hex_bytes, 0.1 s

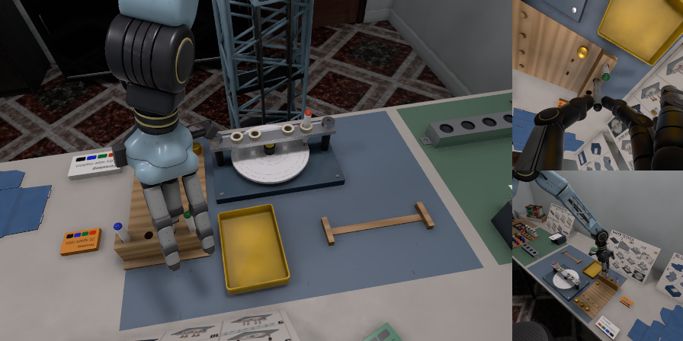R -192 479 323, -20 97 -16, 56 -2 -83, 10, tips 0 -18 176, 30 112 168, 0 15 178, -30 113 166. Base. Camera 620, -4 77 64, 100 6 0

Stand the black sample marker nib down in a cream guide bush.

8307DE773800800800FFF8008008008007E980F8008008008007E0812800800800
